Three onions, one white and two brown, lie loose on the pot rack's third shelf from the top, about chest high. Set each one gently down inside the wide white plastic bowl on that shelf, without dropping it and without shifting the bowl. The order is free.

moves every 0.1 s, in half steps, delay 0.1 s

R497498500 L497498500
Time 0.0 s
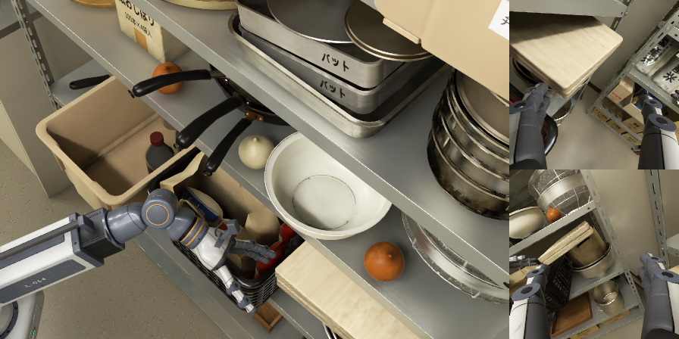C556 R512779275577511563555540427126t500425646i512574647m488574647e442774246 L512772371580547462477465409126t500575645i512426647m488426647e440752387

R497494500 L497494500
R498484499e500486500 L500484500e500486500
R500470500e501472498 L500470500e500472500
R500456500e500460500 L498456499e501460498
R497452500e500456500 L497452500e500456500
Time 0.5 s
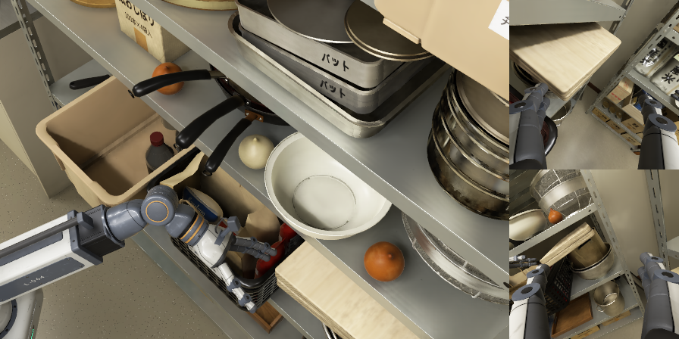C556 R512774275577511563555540427126t500425646i512574647m488574647e442769246 L512767371580547462477465409126t500575645i512426647m488426647e440747387

R497454500e500456500 L497454500e500456500
R497450500e500454500 L497450500e500454500
R500458500e500460500 L497458500e500460500
R498456499e500460500 L498456499e501458498
R498458499e500460500 L500458500e500460500
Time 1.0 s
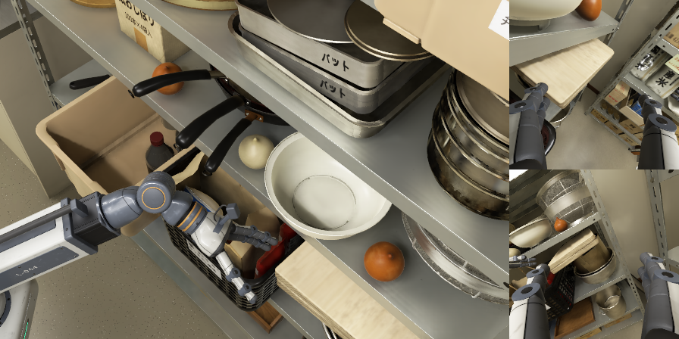C556 R512762275577511563555540427126t500425646i512574647m488574647e442758246 L511755371580547462477465409126t500575645i512426647m488426647e440735387

R497464500e500466500 L497464500e500466500
R499460502e500462500 L497460500e500462500
R499454502e500456500 L497454500e500456500
R497450500e500452500 L500450500e500452500
R497454500e500456500 L500454500e503458500
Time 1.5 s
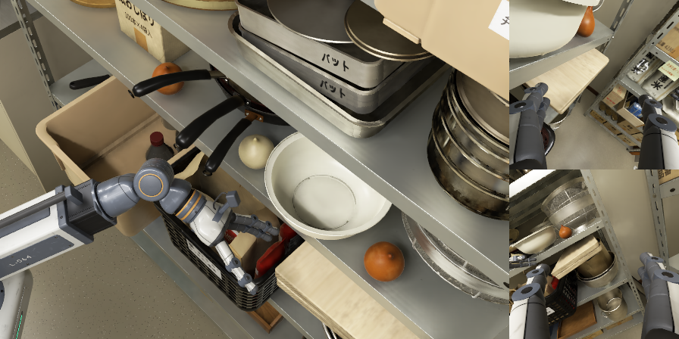C556 R512751275577511563555540427126t500425646i512574647m488574647e442747246 L512744371580547462477465409126t500575645i512426647m488426647e440725387

R498456499e500458500 L497456500e500458500
R498458499e500460500 L497460500e498460499
R498466499e500466500 L497468500e498468499
R497480500 L498480499
hold
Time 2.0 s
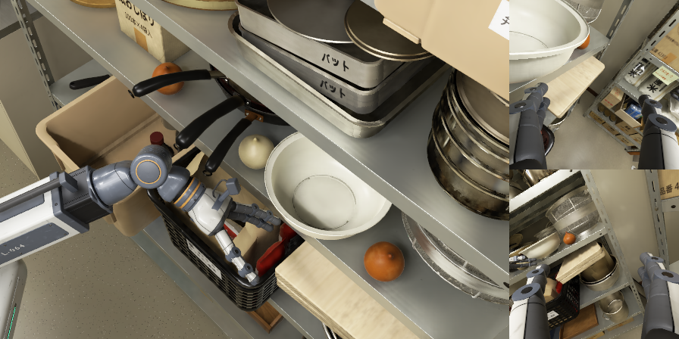C556 R512743275577511563555540426126t500425646i512574647m488574647e442738246 L511736371580547462477465409126t500575645i512426647m488426647e440716387

hold
hold
hold
hold
L496498502503492502500t500492500i500509500m500509500
L492498504507484507500t500488500i500512500m500512500
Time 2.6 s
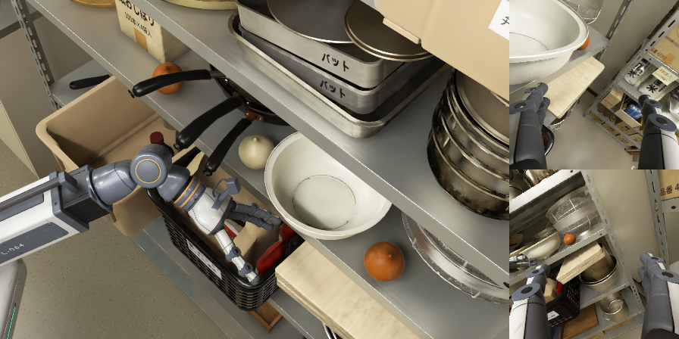C556 R512743275577511563555540427126t500425646i512574647m488574647e442738246 L511736371580548464479466408126t500574646i512428647m488428647e440716387

L488500503510478510500t500488500i500512500m500512500
L485502504513472512500t500496500i500499500m500499500
L482500504516468512500t500496501i500503501m500503501
L481500506516466512500t500501500i500503500m500503500
L481502509515464510500t500499499i500503499m500503499
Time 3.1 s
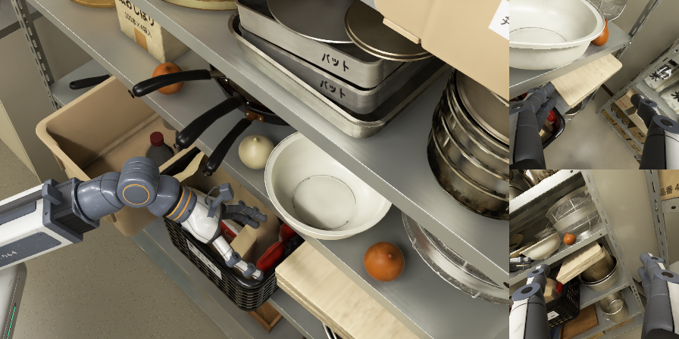C556 R512742275577511563555540427126t500425646i512574647m488574647e442738246 L508737373580559490505476403107t500562646i512438647m488438647e436712375

L480502510516464509500t500498499i500502499m500502499
L480502510517464507500t500494500i500502500m500502500
L477502511518464506500t500499500i500501500m500501500
L476502513518464506500t500497501i500505501m500505501
L475502514518464503500t500502500i500499500m500499500
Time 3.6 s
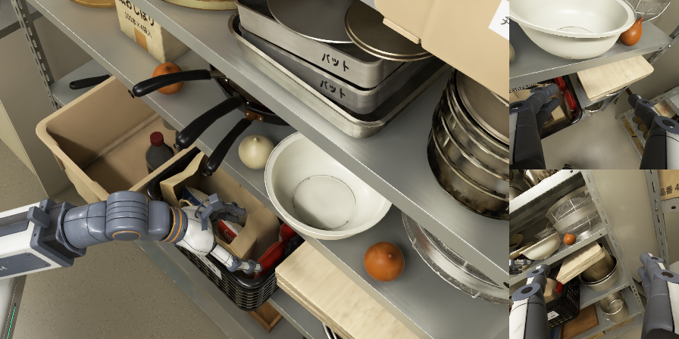C556 R512742275577511563555540427126t500425646i512574647m488574647e442738246 L503738377574562525537492408101t500560646i512441647m488441647e434711362

L476502517517464500500i500499500m500499500
L474502519518464498500
L476502520520464497500
L475502521521466495500
L476502527522466494500
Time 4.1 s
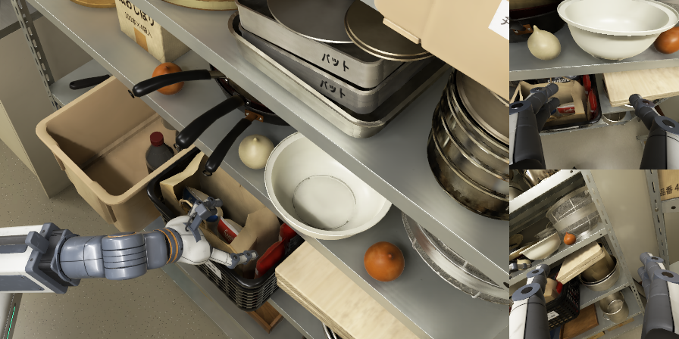C556 R512742275577511563555540427126t500425646i512574647m488574647e442738246 L496739382562554556565505424103t500561646i512440647m488440647e435715351

L476502530521468491500
L480502532523470489500
L480502538524470487500
L488502548526472484500
L494502557528476485500
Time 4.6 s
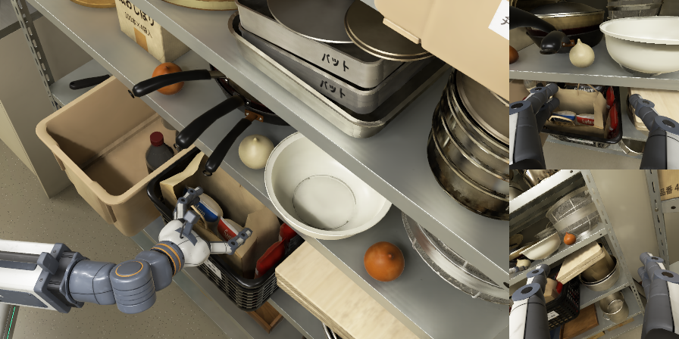C556 R512742275577511563555540427126t500425646i512574647m488574647e442738246 L491740392548534581583511446103t500561646i512440647m488440647e438726347

L509504573528482488500
L522504582527488490500
L530502575521494495500
L525500557513500499500
L515498530
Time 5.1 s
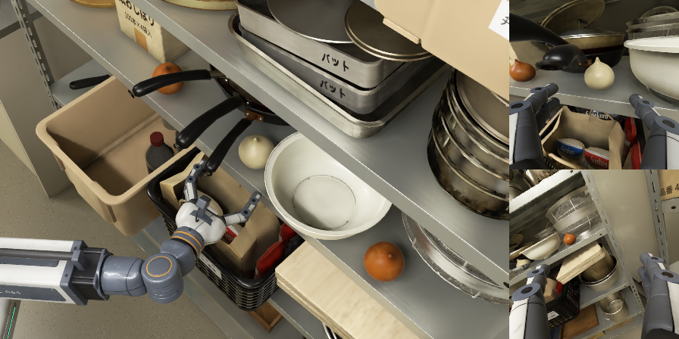C556 R512742275577511563555540427126t500425646i512574647m488574647e442738246 L496741410542514590589515456103t500561646i512440647m488440647e446735357

hold
hold
L497498500
L499498504503500500500t500495500i500503500m500503500
L508502523510500497500i500504500m500504500
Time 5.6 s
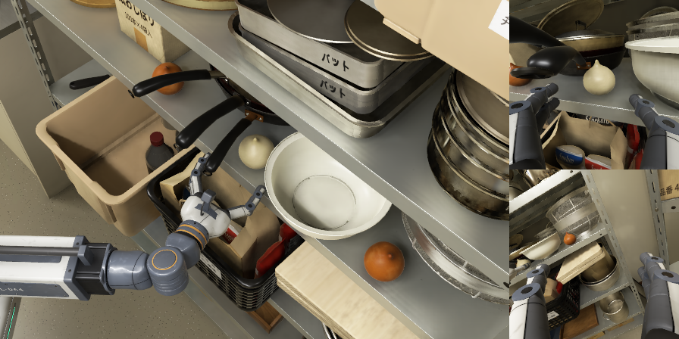C556 R512742275577511563555540427126t500425646i512574647m488574647e442738246 L497741412542513590589515456102t500560646i512441647m488441647e446736358

L519506543514500498500t500495500
L531508559510506503500i500504500m500504500
L539506565504512508500i500504500m500504500
L537504558497514508500t500499500i500504500m500504500
L529500543495512507500t500498500i500504500m500504500
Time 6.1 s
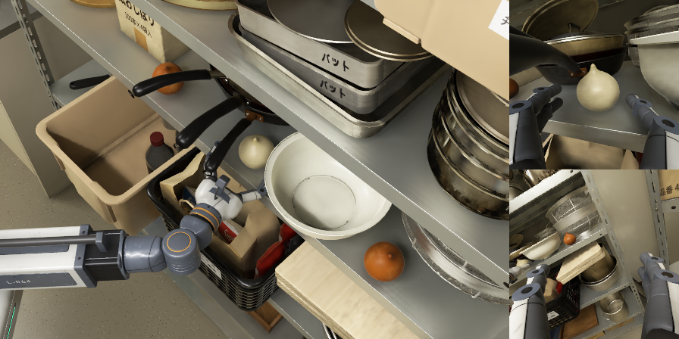C556 R512742275577511563555540427126t500425646i512574647m488574647e442738246 L506743426548509588585520452092t500556646i512447647m488447647e451739370

L515498523495508504500t500497500i500504500m500504500
Lt500497500i500505500m500505500
L497498500500502500500t500497500i500505500m500505500
Lt500497500i500505500m500505500
Lt500497500i500505500m500505500
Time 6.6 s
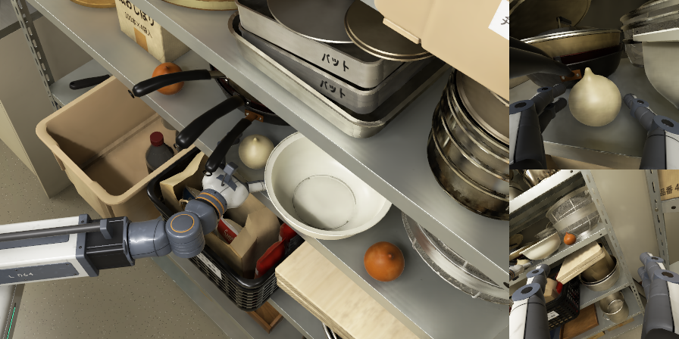C556 R512742275577511563555540427126t500425646i512574647m488574647e442738246 L508743429551511585583521448082t500552646i512453647m488453647e452738373

Lt500496500i500505500m500505500
Lt500496500i500505500m500505500
Lt500496500i500505500m500505500
Lt500496500i500505500m500505500
Lt500496500i500505500m500505500
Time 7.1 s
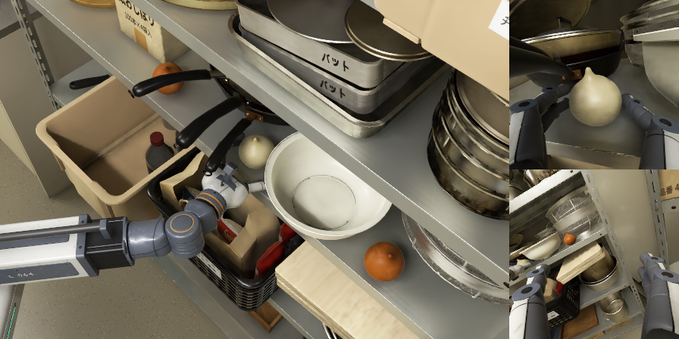C556 R512742275577511563555540427126t500425646i512574647m488574647e442738246 L508743429551511585583521448070t500547646i512460647m488460647e452738373

Lt500496500i500505500m500505500
Lt500501500i500505500m500500499
Lt500499500i500501500m500501500
Lt500493499i500504499m500505499
Lt500485499i500508499m500510499
Lt500482498i500511498m500513498
Li500511498
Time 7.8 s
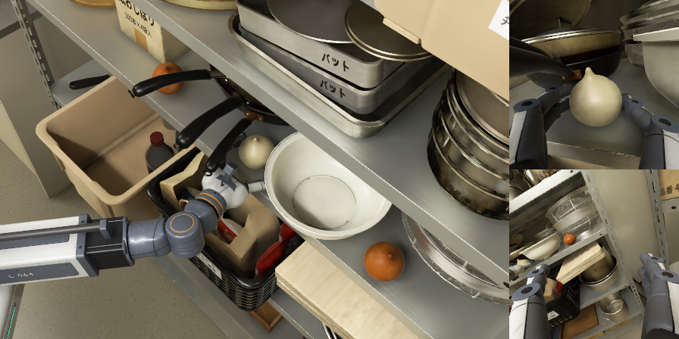C556 R512742275577511563555540427126t500425646i512574647m488574647e442738246 L508743429551511585583521448064t500544645i512463647m488461646e452738373

Lt500483498i500513498m500515498
L497496500
Li500513498
hold
L497496500
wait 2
L489494485500498497500
L482492467499496492500
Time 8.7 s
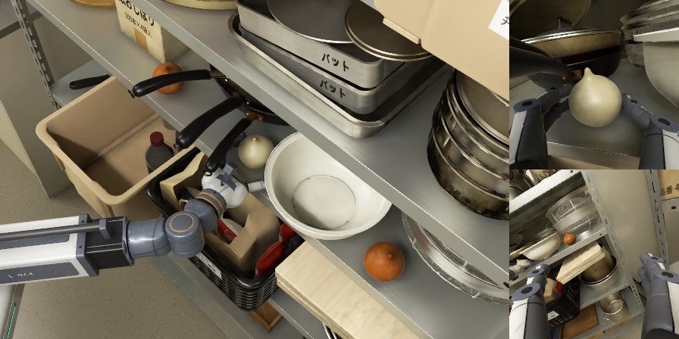C556 R512742275577511563555540427126t500425646i512574647m488574647e442738246 L507743428550511586583521448063t500543645i512463646m488462646e451738373

L474490447497494488500
L469490436495494487500
L465488426494496488500
L462488419491496489500
L464486410484498488500
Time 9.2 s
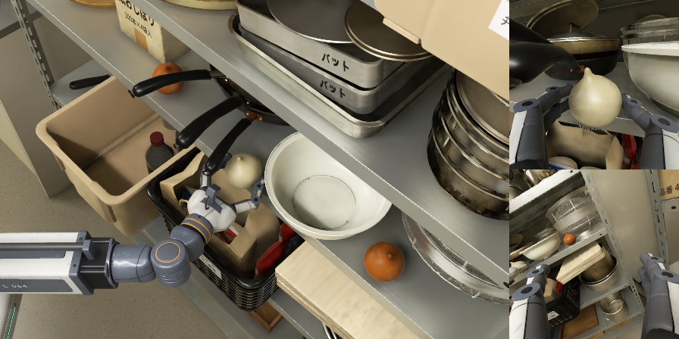C556 R512742275577511563555540427126t500425646i512574647m488574647e442738246 L499740411548510587587509451063t500543645i512463646m488462646e445737358

L467484405477500491500
L478472408471504492500
L489458416469508492500
L507440431469514495500
L522426449471520499500
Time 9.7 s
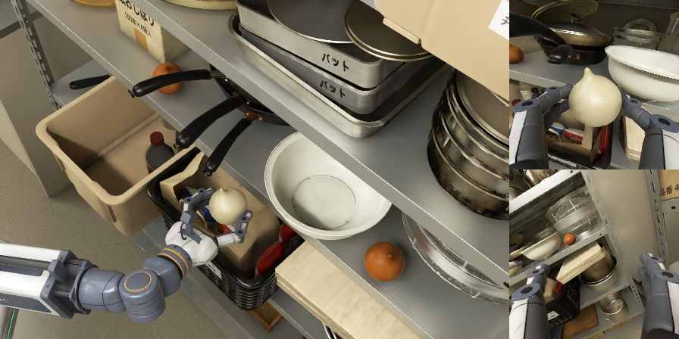C556 R512742275577511563555540427126t500425646i512574647m488574647e442738246 L496733388554527580584490447063t500543645i512463646m488462646e439723344

L535418468477524505500
R499498502 L545416485481528509500
L556426501486532510500
L562440510489534509500
L564462517493532507500
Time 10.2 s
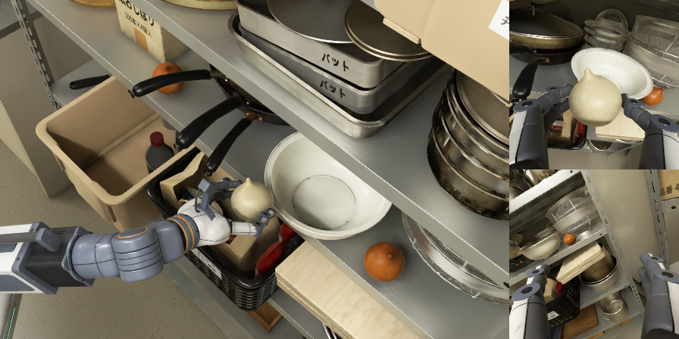C556 R512743275577511563555540427126t500425646i512574647m488574647e442738246 L509714384568544558569486429063t500543645i512463646m488462646e445699351

L563480518495530507500
L552496517498526506500
L538504515498520506500
L519504508
L505498503500504500500
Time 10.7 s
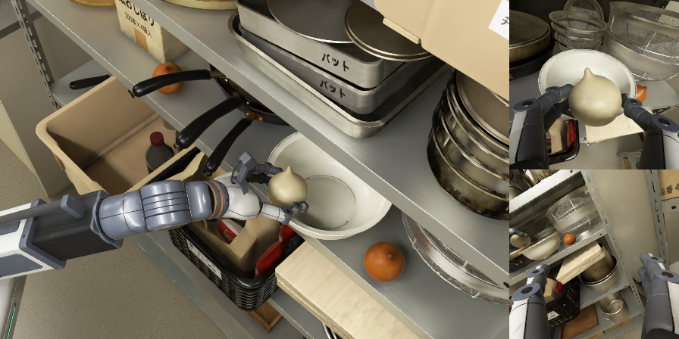C556 R512743275577511563555540427126t500425646i512574647m488574647e442738246 L522713387576549543555487418063t500543645i512463646m488462646e453695361

hold
hold
L519506508499508502500
L542518517500516503500
L563534525498524506500
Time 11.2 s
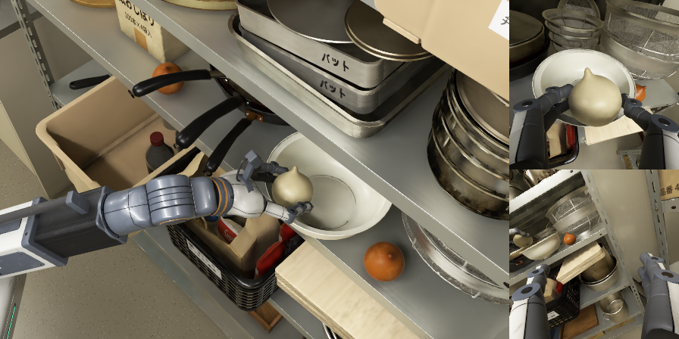C556 R512743275577511563555540427126t500425646i512574647m488574647e442738246 L526715389578550538550488414063t500543645i512463646m488462646e456696365

L572546527496530509500
L573550528492532511500
L569550527489530512500
L559546525489528509500
L546542518488524506500
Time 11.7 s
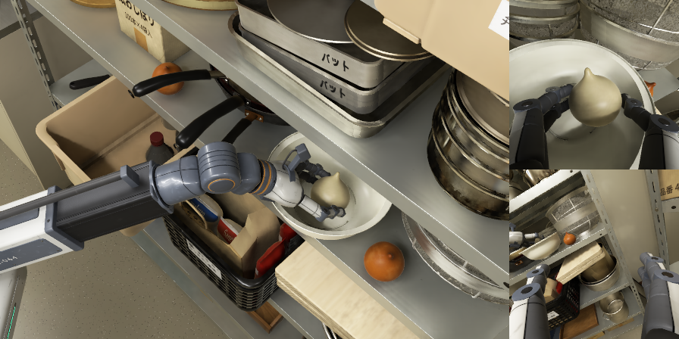C556 R512743275577511563555540427126t500425646i512574647m488574647e442738246 L545729395580559514528485405063t500543645i512463646m488462646e473702383

L531534512489518505500
L519526508493512503500
L511518505496508502500
L506512502
hold
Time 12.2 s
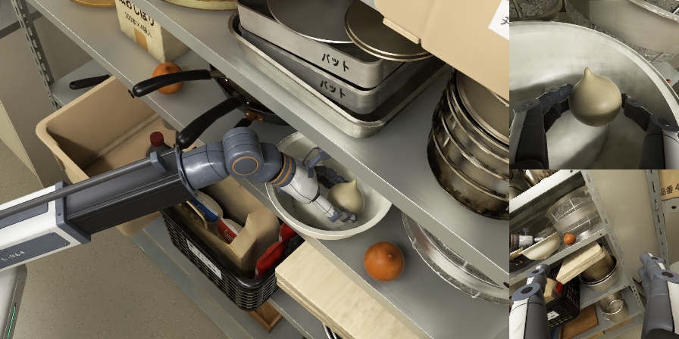C556 R512743275577511563555540427126t500425646i512574647m488574647e442738246 L551736397579562502518479404063t500543645i512463646m488462646e479706390

L497498500500502500500
hold
hold
L497494500t500488499i500510499m500511499
L498492499t500496500i500503500m500504500
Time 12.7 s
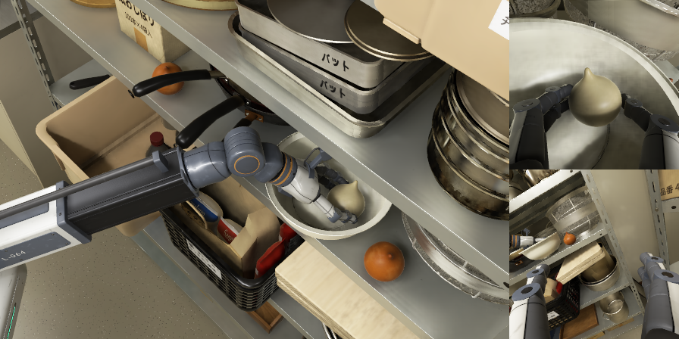C556 R512743275577511563555540427126t500425646i512574647m488574647e442738246 L551736397579562501517480404064t500543645i512463646m488462646e479706391

Lt500501500i500499500m500499500
Lt500502500i500498500m500498500
Lt500503500i500497500m500497500
Lt500504500i500496500m500496500
Lt500504500i500493500m500494500
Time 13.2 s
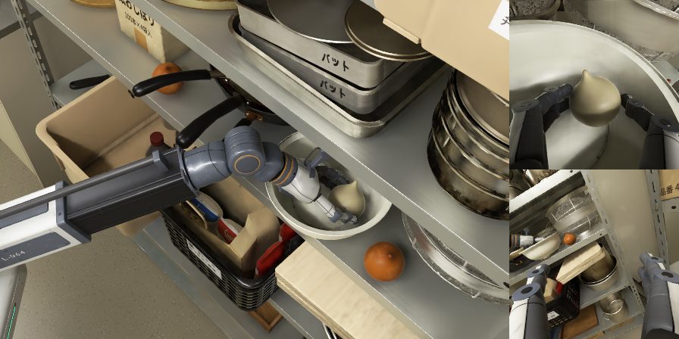C556 R512743275577511563555540427126t500425646i512574647m488574647e442738246 L551736397579562501517480404070t500547646i512460647m488458647e479706391

Lm500496500
L496496502i500494500m500496500
L489490502503498500500t500509500i500488500m500489500
L480482500508498499500t500509500i500488500m500488500
L474476499514500498500
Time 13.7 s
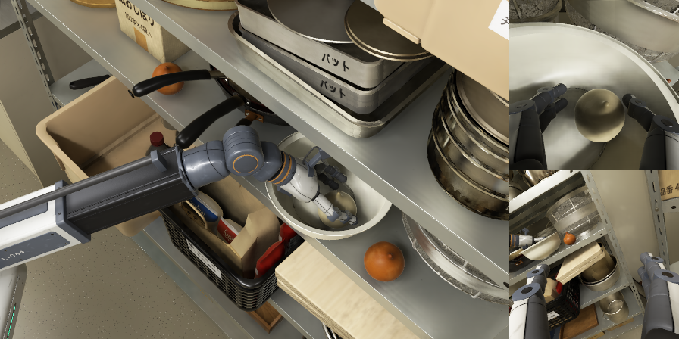C556 R512743275577511563555540427126t500425646i512574647m488574647e442738246 L549734398579561503518482403090t500555646i512447647m488447647e478705390

L470474501516500499500
L463470503518498498500
L453466503524498497500
L439458506530496497500
L425452512532494496500
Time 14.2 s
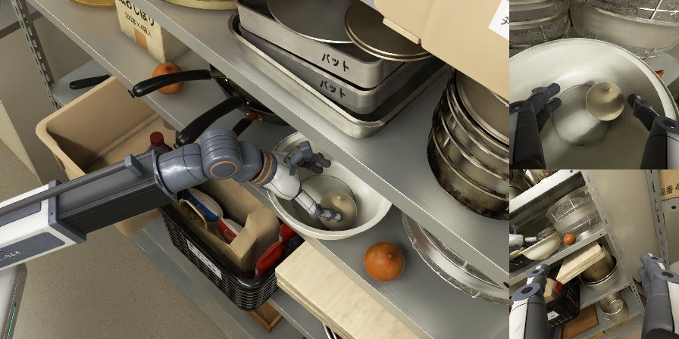C556 R512743275577511563555540427126t500425646i512574647m488574647e442738246 L539726399580558516519501402098t500558646i512443647m488443647e467700384

L414450520531492495500
L410450526528490495500
L410450536521488495500
L411452545515486496500
L412454555508482496500
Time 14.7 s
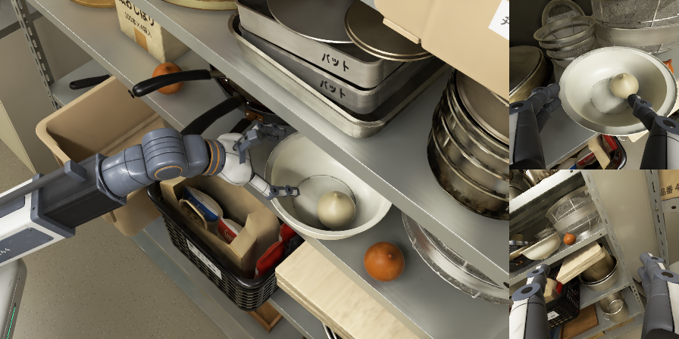C556 R512743275577511563555540427126t500425646i512574647m488574647e442738246 L516714407580549535528521406098t500558646i512443647m488443647e446696381

L414456559501480496500
L416458563496480495500
L418462567495478494500
L418464569492478494500
L419468572490478493500
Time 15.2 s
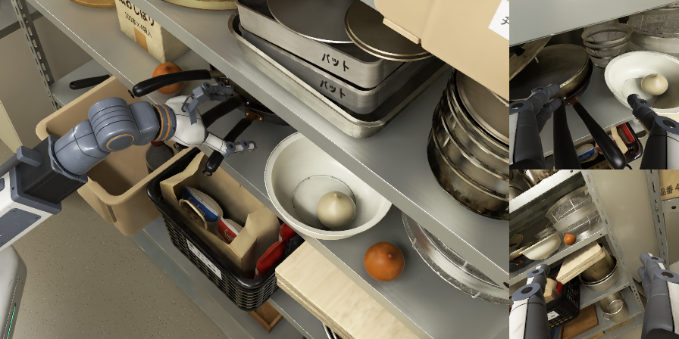C556 R512743275577511563555540427126t500425646i512574647m488574647e442738246 L494704424574547548546516413098t500558646i512443647m488443647e430690388

L420472573489476492500
L421476576485474490500
L422482577484474488500
L421490579482474487500
L421498579482472487500
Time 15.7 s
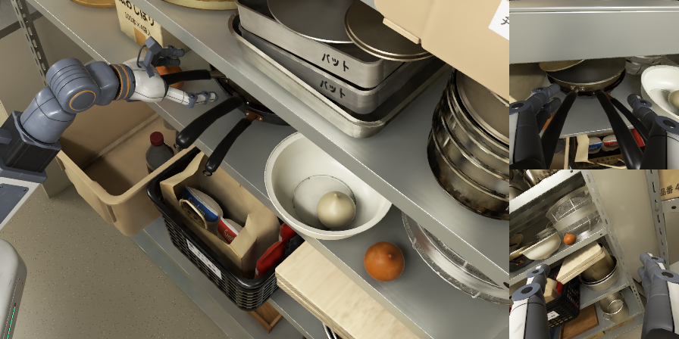C556 R512743275577511563555540427126t500425646i512574647m488574647e442738246 L473699444567547557565500424098t500558646i512443647m488443647e417687399

L423506580479472488500
L427520578479474488500
L431532579479474488500
L439548575481476492500
L450562570483482496500
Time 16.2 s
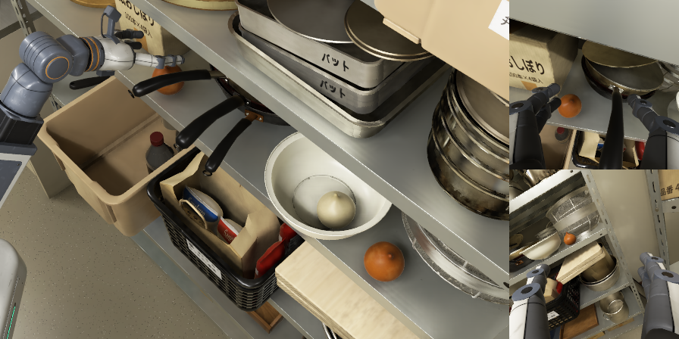C556 R512742275577511563555540427126t500425646i512574647m488574647e442738246 L455706464559551562579479442098t500558646i512443647m488443647e406690412

L468576558487490505500
L486584547491498513500
L501574533496504517500
L508558520498506516500
L509530509499506512500
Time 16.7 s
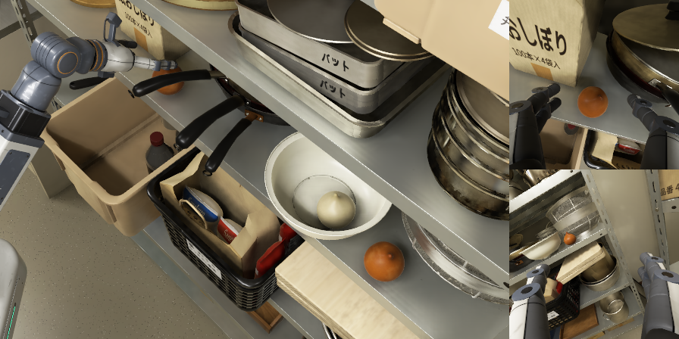C556 R512742275577511563555540427126t500425646i512574647m488574647e442738246 L451725476553561559582483445098t500558646i512443647m488443647e406701422

L503510502
L498498499502500501500
hold
hold
hold
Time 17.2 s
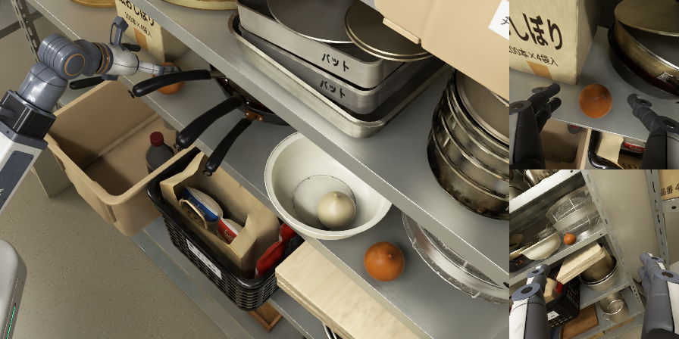C556 R512742275577511563555540427126t500425646i512574647m488574647e442738246 L452727476552562559582485444098t500558646i512443647m488443647e407702423

hold
L508520503500506507500t500492500i500504500m500505500
L517542507501510516500
L522554511500514520500i500504500
L520552510502514518500t500498500i500505500m500505500
L514544508501512516500i500505500m500505500
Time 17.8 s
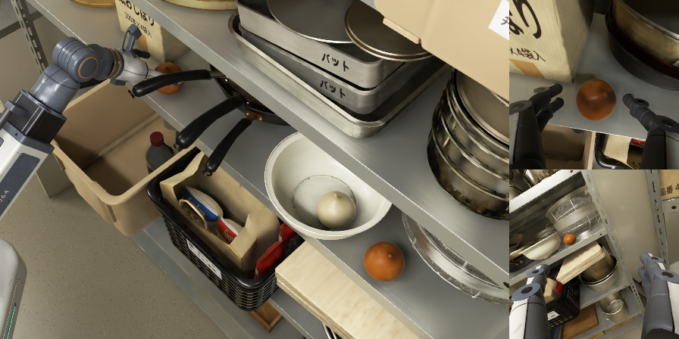C556 R512743275577511563555540427126t500425646i512574647m488574647e442738246 L456737478549568555578495437086t500551646i512447647m488448647e412707426

L509532504501508513500m500505500
L503516502t500499500i500505500m500505500
L500504500500502503500t500497500i500505500m500505500
Li500505500m500505500
Lt500496500i500505500m500505500
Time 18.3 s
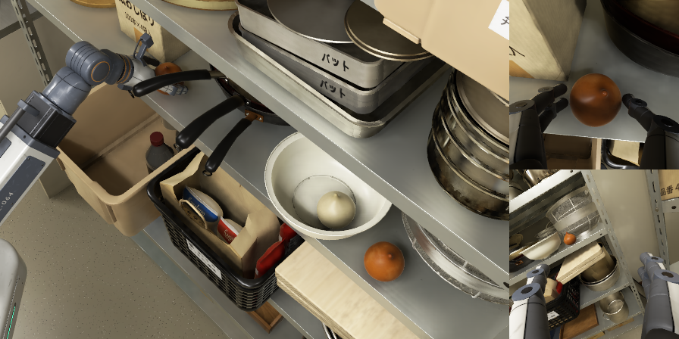C556 R512742275577511563555540427126t500425646i512574647m488574647e442738246 L457742478547571553575500434077t500549646i512454647m488455647e414709428

Lt500497500i500505500m500505500
Lt500497500i500505500m500505500
Lt500497500i500505500m500505500
Lt500496500i500505500m500505500
Lt500495500i500505500m500505500
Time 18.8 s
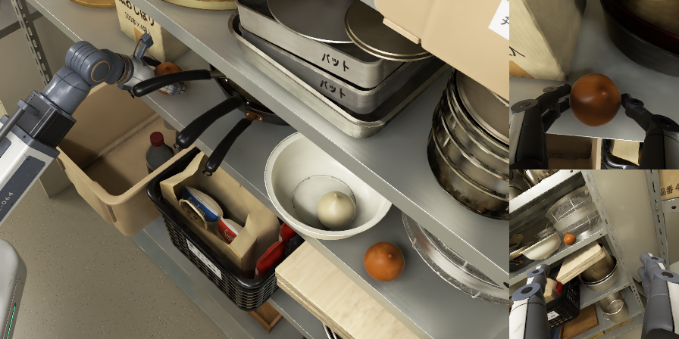C556 R512742275577511563555540427126t500425646i512574647m488574647e442738246 L457742478547570553575500434066t500545646i512462647m488462647e414709428

Lt500501500i500501500m500500499
Lt500494500i500504500m500504500
Lt500488499i500508499m500509499
L498496499t500482498i500512498m500513499
L492482494499504494500m500512498
L483464490499508492500t500483498i500513498m500514498
L470440483498512486500
L465422477496516482500
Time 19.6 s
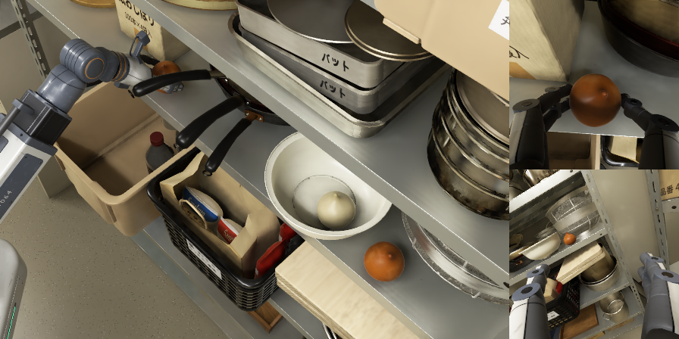C556 R512743275577511563555540427126t500425646i512574647m488574647e442738246 L455737477551569551573497431064t500544646i512463647m488463647e409705428

L462410470498518479500
L464406464499522477500
L467404457501524478500
L473404451502526480500
L486408443504526481500
